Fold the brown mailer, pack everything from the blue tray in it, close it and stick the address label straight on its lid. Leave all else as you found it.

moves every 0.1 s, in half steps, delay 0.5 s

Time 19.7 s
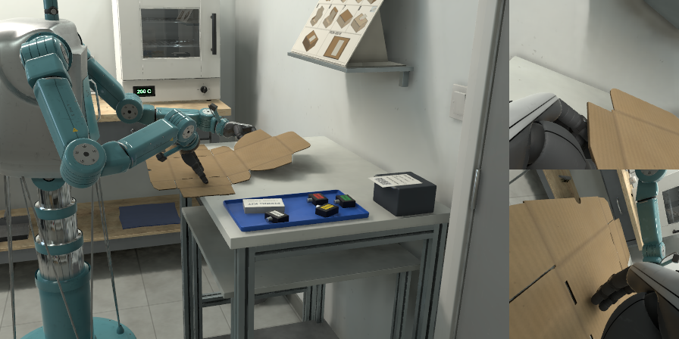C518 R462625633544588516470498595075t514501624i519590625m504592626e403593553 L499621708536534413408500462003t514461623i521444625m504444625e390595727

Ri506504500 L440430474525540488500e486490559
R496530501i507505501 L436446473528542486500t505501501e487488552
Rt504504501i507504501m500499500 L432456473530544482500e491490538
Ri507504500 L432464475531544475500e490492528
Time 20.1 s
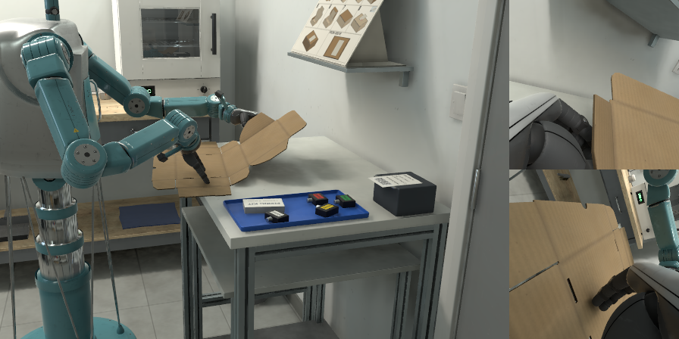C518 R463625632544588516470497595076t514500624i517590625m504592626e403593553 L501607701522541411402505479004t513463624i521444625m504444625e397590728

Rt505503501i508504499 L432472477530542472500e487496524
Rt505503501i508504500 L426480478528540470500
Ri509504500 L416488477528538468500
R494530501492498503500t506503501 L406498475528534466500
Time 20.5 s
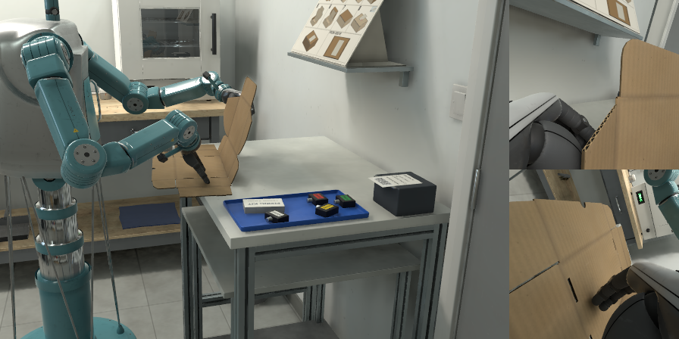C518 R463625632544588517470497595076t513501624i518591626m504592626e403593553 L487593696501557418402516510005t515463625i521444625m504444625e394588738

Ri509503500 L401508473528532466500t501501500
Ri509503500 L399524474526528466500t500501500
L403536473522524467500
L422538479516518473500t500502501
